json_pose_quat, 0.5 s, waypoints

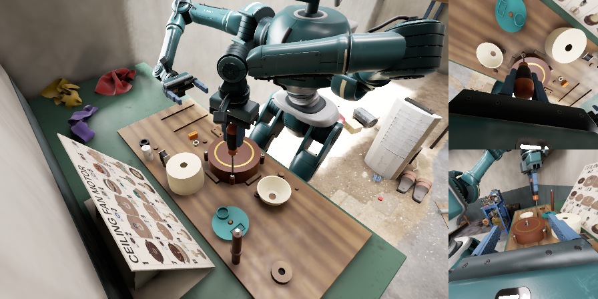R 383 -174 1009, 3 100 1, 100 -3 0, 100. L 456 113 1045, -1 -1 -100, 24 -97 1, 29. Base. Camera 784 460 1485, -46 -54 -71, -75 66 -1
{"right": {"position": [0.383, -0.174, 1.009], "rotation": [0.495, -0.506, -0.489, -0.510], "gripper": 0.100}, "left": {"position": [0.456, 0.113, 1.045], "rotation": [0.006, 0.992, 0.123, -0.007], "gripper": 0.029}, "base": [0.000, 0.000, 0.000]}

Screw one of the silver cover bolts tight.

{"left": {"position": [0.454, 0.115, 1.042], "rotation": [0.011, 0.848, 0.529, -0.009], "gripper": 0.000}}
